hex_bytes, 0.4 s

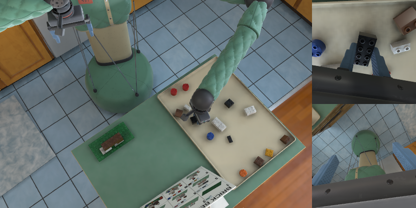R -316 886 660, 0 100 0, -97 0 -22, 110. L 154 1304 500, 0 100 0, -35 0 94, 31. Camera 1335, -3 91 40, 100 3 0

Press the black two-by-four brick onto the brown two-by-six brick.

7FF808800800800800000ABF8485E281180E796D02
